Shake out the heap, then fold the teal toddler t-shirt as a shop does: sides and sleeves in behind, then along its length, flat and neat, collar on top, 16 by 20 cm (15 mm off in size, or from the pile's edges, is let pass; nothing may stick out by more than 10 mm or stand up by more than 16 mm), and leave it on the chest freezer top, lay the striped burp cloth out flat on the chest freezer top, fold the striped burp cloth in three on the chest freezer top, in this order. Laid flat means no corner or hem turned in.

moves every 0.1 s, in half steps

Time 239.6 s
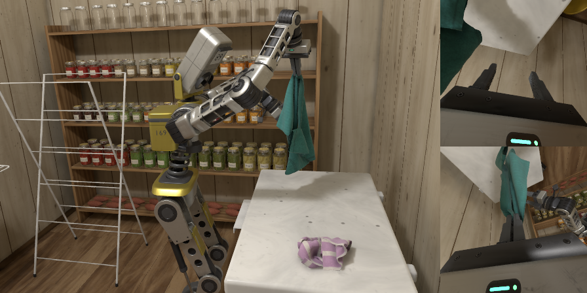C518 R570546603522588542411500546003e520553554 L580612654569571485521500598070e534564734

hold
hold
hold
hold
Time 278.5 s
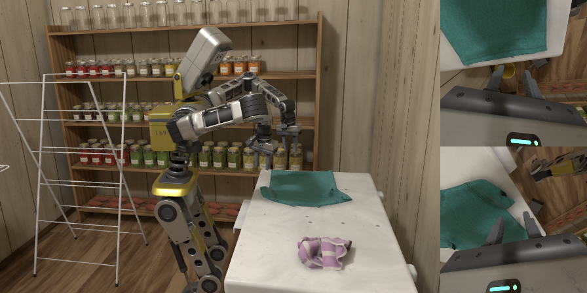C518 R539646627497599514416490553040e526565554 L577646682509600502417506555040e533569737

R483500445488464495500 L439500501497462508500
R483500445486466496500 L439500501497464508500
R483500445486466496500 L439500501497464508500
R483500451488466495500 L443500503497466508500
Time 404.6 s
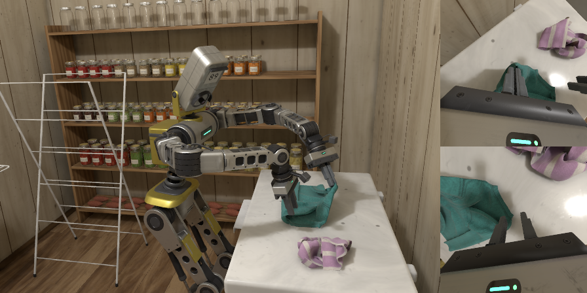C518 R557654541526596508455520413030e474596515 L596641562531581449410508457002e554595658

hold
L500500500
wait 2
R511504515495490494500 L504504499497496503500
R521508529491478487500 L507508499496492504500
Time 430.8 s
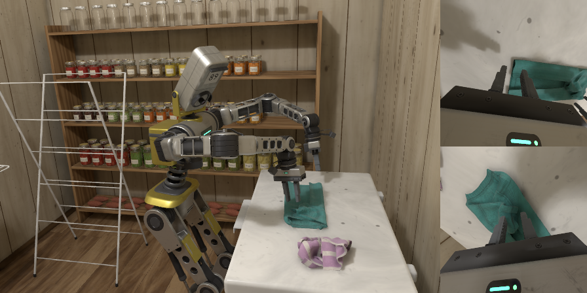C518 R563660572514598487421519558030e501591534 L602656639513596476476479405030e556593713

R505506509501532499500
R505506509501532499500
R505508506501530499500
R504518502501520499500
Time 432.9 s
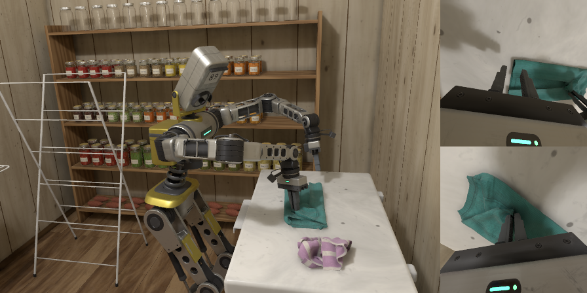C518 R565669573511598485439519577006e505596537 L602656639513596476476479405030e556593713

R500500500500500500495
hold
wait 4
R501498499
R500490497501494504500
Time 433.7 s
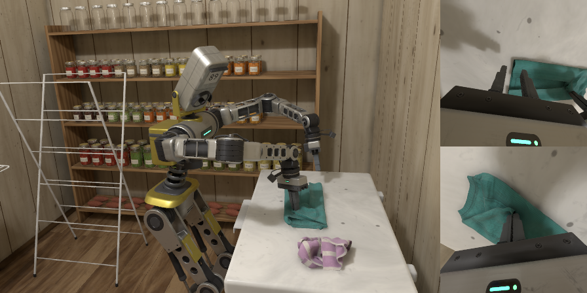C518 R565669573511598485439519577002e505596537 L602656639513596476476479405030e556593713

R500478497504488507500
R501474499507486510500
R500472500507484510500
R500474500507484510500
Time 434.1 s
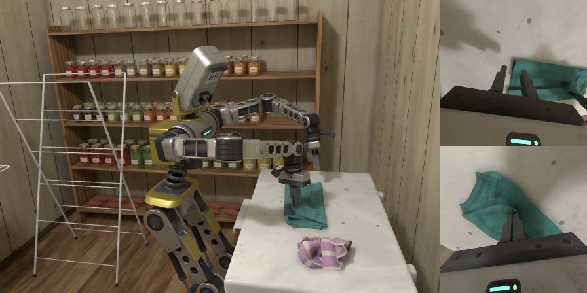C518 R565664573506599490431512571002e505595537 L602656639513596476476479405030e556593713

R501474499505486509500
R501484499503492506500
hold
hold
hold
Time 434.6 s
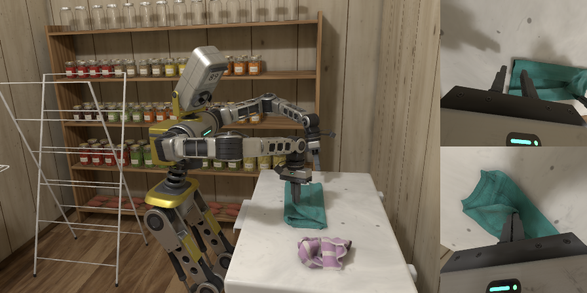C518 R565660572502600492426507567002e505594537 L602656639513596476476479405030e556593713

R491506502500494497500
R484512503497490494500
R481514503496488493500 L500500500
R486514505499488493500
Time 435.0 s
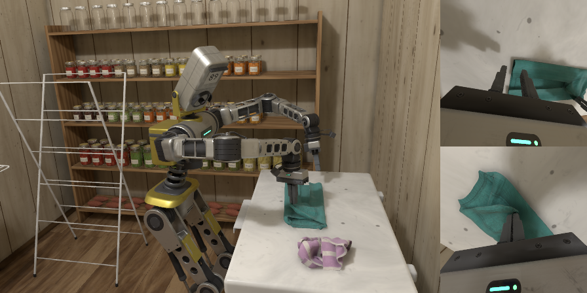C518 R563662573506599491423510563002e503594535 L602656639513596476476479405030e556593713

R494514503499492496500
R500516500499496496500
R506516500e503500503
R506516500500500497500
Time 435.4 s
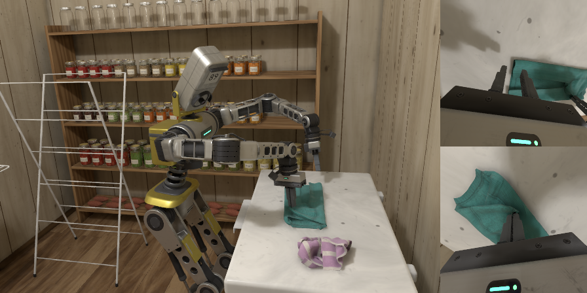C518 R562666573510599491421513559002e502595534 L602656639513596476476479405030e556593713

R507514499499500496500
R506516500499500496510
hold
hold
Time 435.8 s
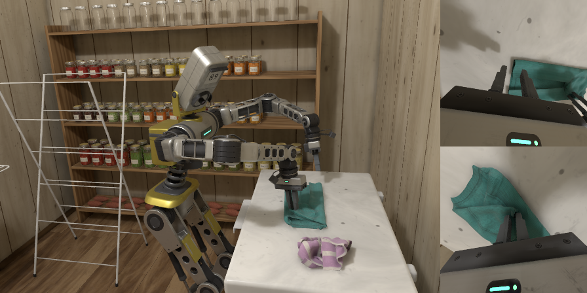C518 R563668573512599490421516559012e503596534 L602656639513596476476479405030e556593713

hold
R499500499500500500512
hold
R500498500
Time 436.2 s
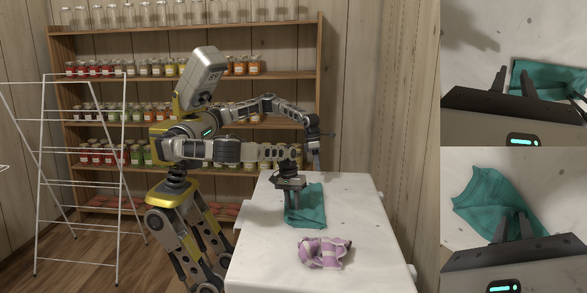C518 R563668573512599490421516559024e503596534 L602656639513596476476479405030e556593713

R499482501500498500500
R499462501499496501500
R497454500499496501500 L500500500
R497458500500496500503
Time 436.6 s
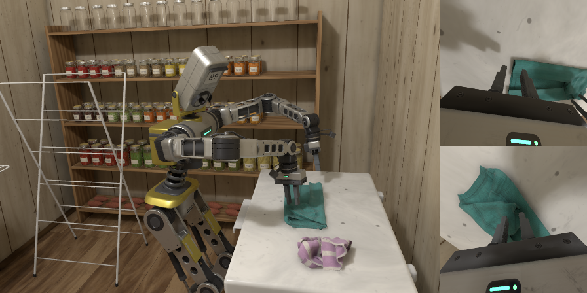C518 R563662573512599490420516558024e502593534 L602656639513596476476479405030e556593713

R497474500
R500490500
hold
hold
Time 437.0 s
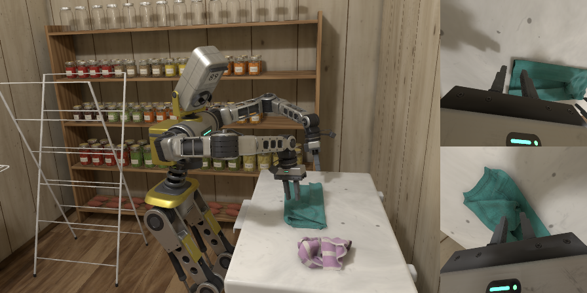C518 R563659573513599490419516557027e501591534 L602656639513596476476479405030e556593713

hold
hold
R499498514499486501500 L500502500501500501500
R500496530496472501500
R501496537494466503500 L499502499500498503500
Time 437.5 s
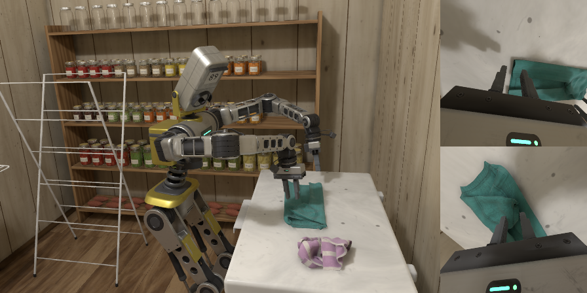C518 R563658576513599490414516548027e502591535 L602656639512596476476480405030e557593712

R501496537493466501500 L499502499
R500496535494466500500 L501502499
R500494535496466501500 L501502499501500501500
R500494535496466501500
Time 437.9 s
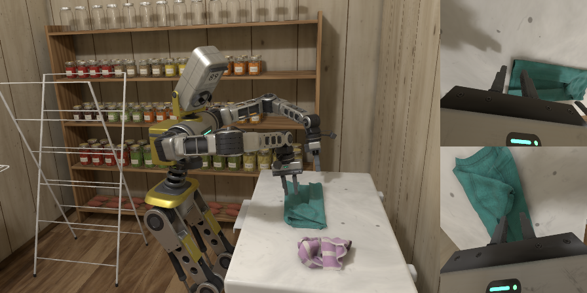C518 R563657584514598489405517525027e506590539 L602657639511597477477480405030e557593712

R501496537496466501500 L499504499500500503500
R500496535496466501500
R500496535494468503503 L499502499500500503500
R500496535493468501500 L499502499
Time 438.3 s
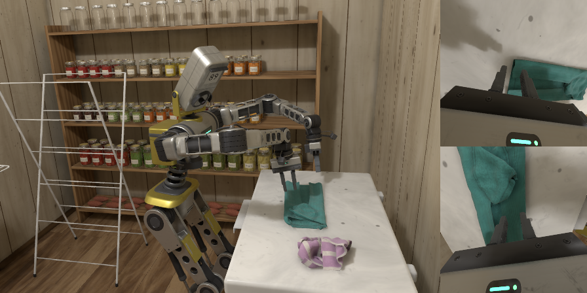C518 R563656592516598489401516499030e509590543 L602657639510597477478479405030e557594711

R501494537494466500500 L499504499501498501500
R500494535496466501500 L501504499501498501500
R501496534496466501500 L501502499
R501496537496466501500e511490525 L499502499500500503500
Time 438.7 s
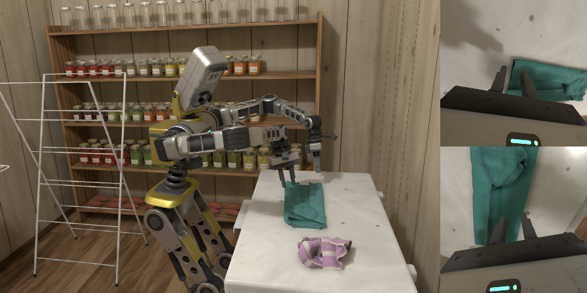C518 R563655599518598490405515474030e511589548 L602658638509597477479480404030e557594710

R501496537496468501500 L499502499500500503500
R501500537493468501500 L499502499500500503500
R502506538493468501500 L501502499
R504506540493470501500 L501504499501500501500
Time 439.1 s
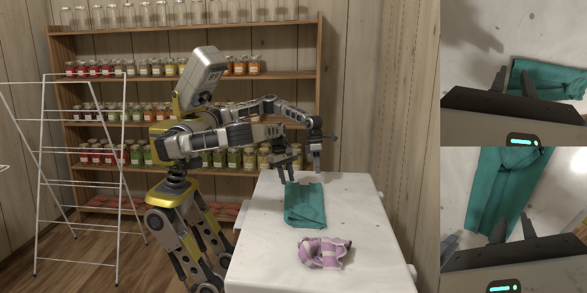C518 R563655607519598490413512451030e514588554 L602658638507597477479479404030e558594710

R504506540493470501500 L501504499501500501500
R504506540493468501500 L499504499500500503500
R505506539494468503500 L499502499500500503500
R504506540494470503500 L499502499
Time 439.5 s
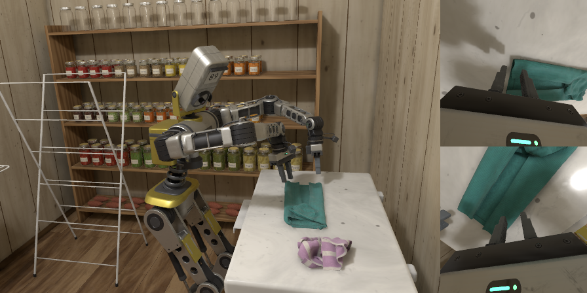C518 R564657616521597489427508432030e517589561 L602659638505597478479479404030e558595709

R504506540493470501500 L500504497501500501500
R504508540493470501500
R505508539493470501500 L500504500500502503500
R504506540493468501500 L500504500
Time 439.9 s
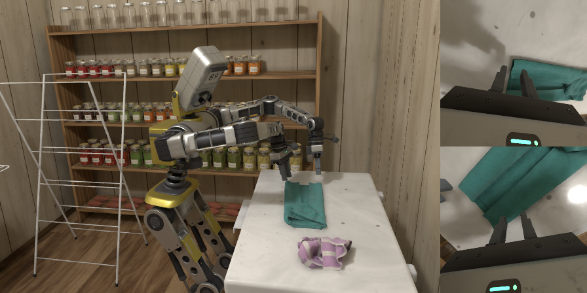C518 R565658624522597489444503417030e520590568 L602660637504597478479479404030e558595708

R504506540493468501500 L499504499501500501500
R504506540493470501500 L500502497501500501500
R505506539493470501500 L501502499
R505506539493470501500 L500502500500500503500
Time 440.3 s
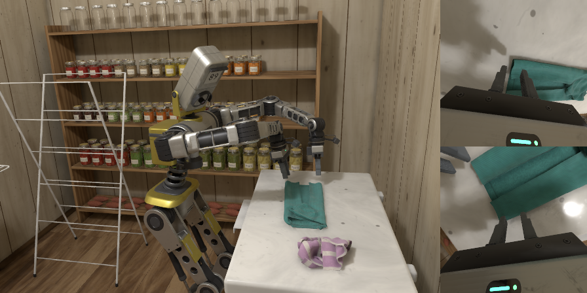C518 R566659633523597489464498407030e521592576 L602660637503598479479480404030e559596707

R504506540493470501500 L499502499
R504506540493468501500 L500504497500500503500
R504506537494470503500
R502504523496482501500
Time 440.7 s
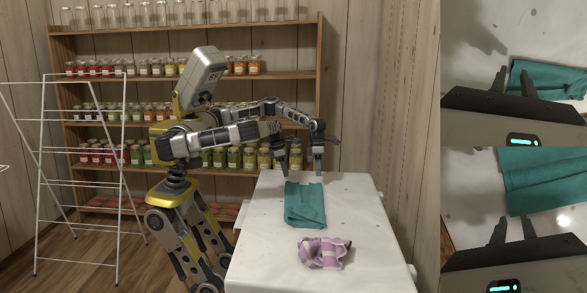C518 R567661641524596489486492401030e522593584 L602661637501598479480479404030e559596706

R500502508
R500500500500500500500
hold
R501502499 L500502500
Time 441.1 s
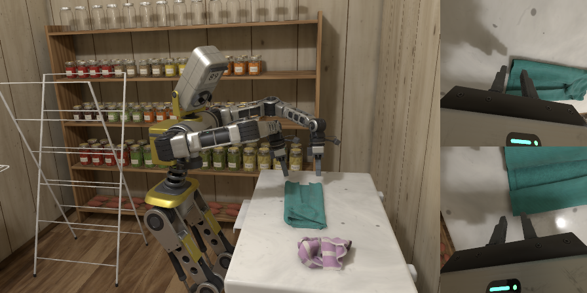C518 R567661642524596489489492401030e522594585 L602661637501598479479479404030e559596706

R506512497 L500514497501500501500
R507524496501500501500 L499526493504500502500
R509530498 L498532491
R507530496501500501500 L499530493503500500500
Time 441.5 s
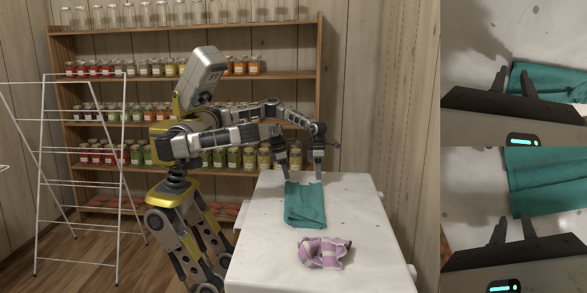C518 R569665641524597490489492401030e522596585 L601665636500598480480481404030e560598704

R507530496500500503500 L499530493503498500500
R507528496 L499528493504498502500
R506518497501500501500 L499518496
hold
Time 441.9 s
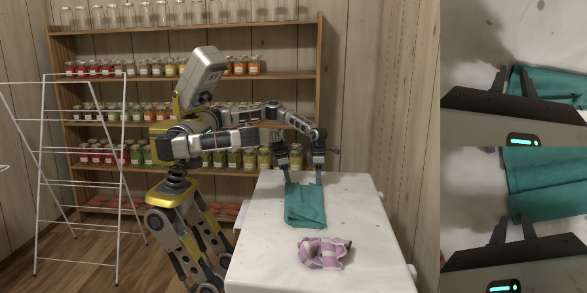C518 R570671641522597490489492401030e523600586 L601671634499598483481483403030e560600701

hold
hold
hold
R500502500 L500502500
R500504500
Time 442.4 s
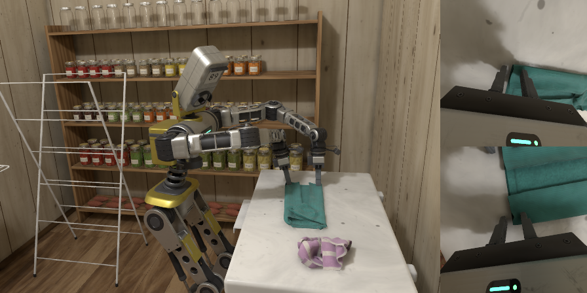C518 R570671641522597490489493401030e523600585 L601671634500598483481483403030e560600701

R501506501 L500504500
R503506500500500500495 L500504500500500500495
R501506499 L500502497
R500504497500500500495 L500502497500500500493
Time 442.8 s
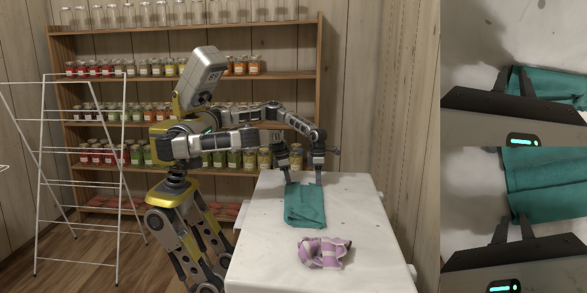C518 R570672641522597490489492401020e523601586 L601672634500598483481483403021e560601701

R500504497 L500502497
R500506497500500500492 L500504497500500500495
L500504497
R500506497500500500497 L500504497500500500493
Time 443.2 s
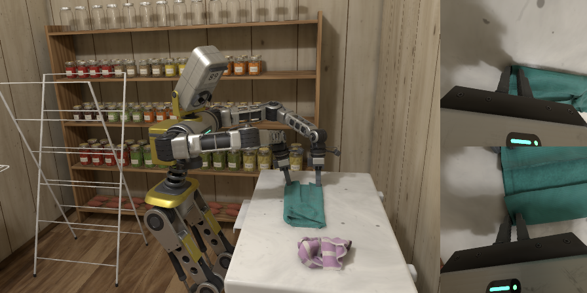C518 R570672640522597490489492401012e523601585 L601672633500598483480483403016e561601700

L500504497
R500506497500500500497 L500504497500500500497
R499506496 L500504497
R499508496 L500508497500500500500
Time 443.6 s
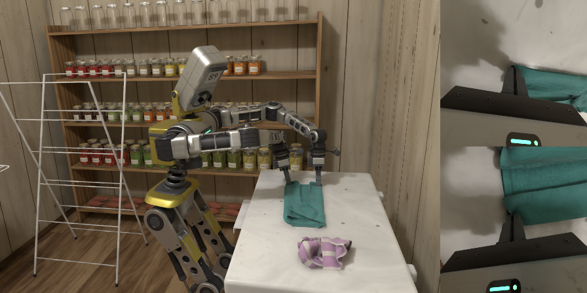C518 R570672640523597490489492401004e523601585 L601672633500598482481483403003e561601700

R499508496500502500500
L500506497
L499506499
R500506497
hold
R500508497 L500504500
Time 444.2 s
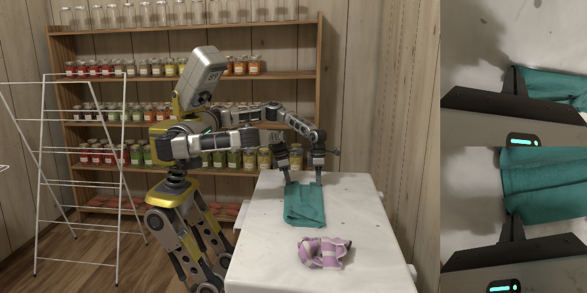C518 R570672639523597490488492401004e523600584 L601672632500598482480483403003e561601700

hold
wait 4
R499486499 L499486501
R499466499501500501500 L499464501500500500500
R497452500503502500500 L500450503499500499500
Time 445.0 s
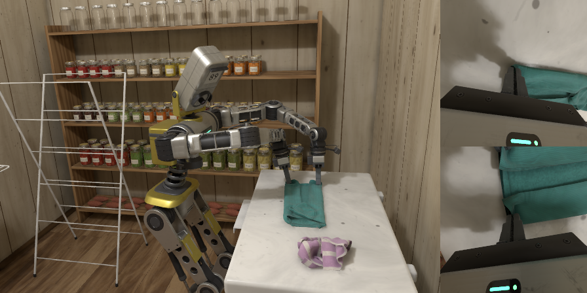C518 R570669639523597490488493401003e523599584 L601668633500598482480483403003e560599700

R497448503503502500495 L498448504
R497448508506502500500 L498448510502500496500
R501446513507502499500 L501446513504500496500
R502446514507502499500 L501446516504500496500
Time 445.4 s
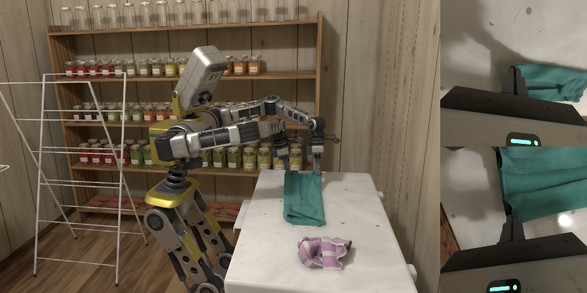C518 R570657641523597493487496401002e522593582 L601657634503599483480484403003e559594703

R501446516506504497500 L501446516504500496500
R501446516506504497500 L501446516507502496500
R499450514507502499500 L501448513507502496500
R501468507 L501468507
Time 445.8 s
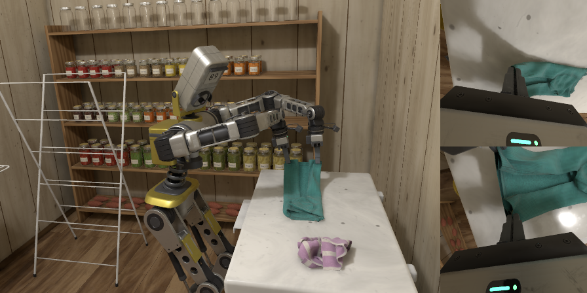C518 R570646644524597497485501401002e521588583 L601646638505599487479489403003e558588705

hold
R501500501
hold
hold
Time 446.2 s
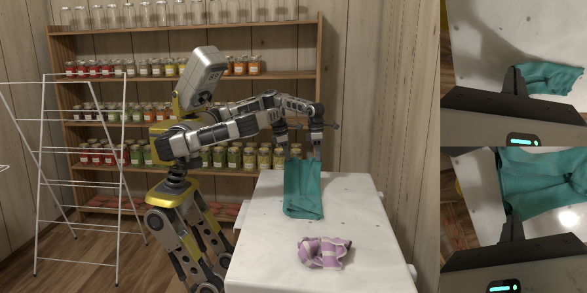C518 R570644644524597498484502401002e521588583 L601644638506599488479489403003e558588705

hold
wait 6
R501482513506502497500 L501480513503500497500
R503462527513504496500 L504462526504500496500
R502452536516506497500 L504452531505500493500
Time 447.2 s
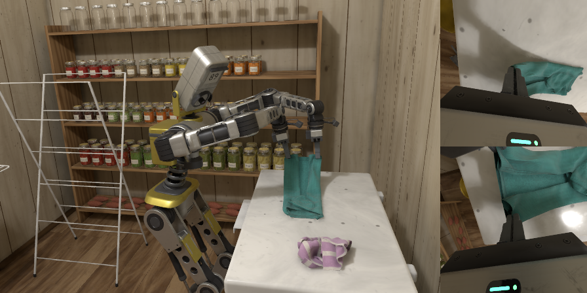C518 R570641647525597502483506402002e520586583 L601640640507599490479491403003e557586706

R505454536514504495500 L504456531506500495500
R505456533514504495500 L504456531506500495500
R504458534514504495500 L504458531504500496500
R504466531516504497500 L504466531504500496500
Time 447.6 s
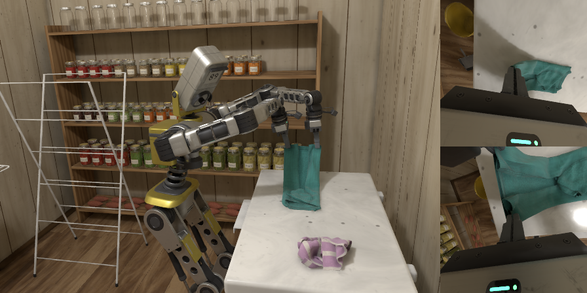C518 R571631654529595511480517403002e520584586 L602631647511599493478496402003e555582710

R504476531516502497500 L503476530506500497500
R504482529516502497500 L504482529506500497500
R503484527514502498500 L503486527e489486512
R502490517510502499500 L502490517503500497500e492492510
